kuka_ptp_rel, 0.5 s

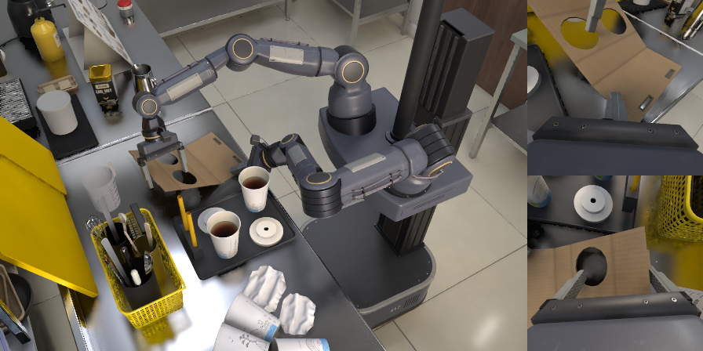R joints 13 71 30 35 -23 78 77, 682 -168 879, 1 44 -90, 96 25 14, 110. L joints 3 85 46 110 23 -61 101, 475 -152 818, 68 -47 -56, -57 -82 -1, 0. Torso joints 497. Base. Camera 831 863 2009, -27 -60 -75, -90 43 -2

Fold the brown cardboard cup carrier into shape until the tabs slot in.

R: PTP_REL {A1 3.53, A2 -7.72, A3 3.27, A4 11.38, A5 -1.24, A6 -2.09, A7 3.38}
L: PTP_REL {A1 0.04, A2 0.17, A3 -0.11, A4 -0.10, A5 -0.20, A6 0.03, A7 0.06}
SET_torso({t1 1.3})
